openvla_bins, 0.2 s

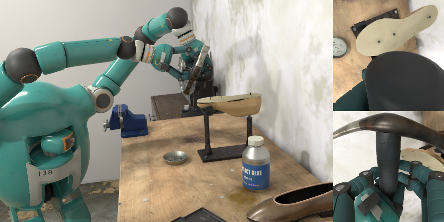R 96 -146 1041, 96 22 19, -28 86 44, 25, tips 0 -22 146, 12 21 145, -12 20 146. L 143 -108 1114, 46 86 24, 85 -35 -40, 0, tips 0 -22 107, 12 31 65, -12 31 66. Camera 1396, -8 -96 -28

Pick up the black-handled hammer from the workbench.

127 129 129 128 128 128 22 128 111 135 128 137 131 128 143 134 128 128 128 128 128 128 0 128 128 128 128 128 128 128 128 128
